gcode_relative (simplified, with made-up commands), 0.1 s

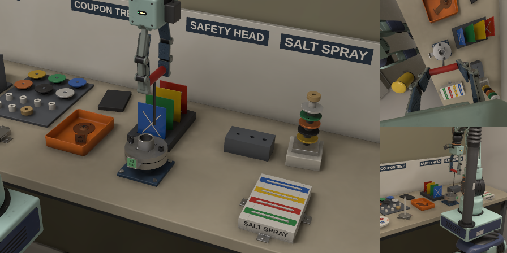R 401 -192 244, 1 0 -100, 100 -6 1, 78. Base. Camera -578 -643 775, 80 30 -52, 37 -93 3

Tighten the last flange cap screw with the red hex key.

G91 G1 X0.3 Y2.1 Z4.3 A0.0 B0.1 C12.3 S68.3
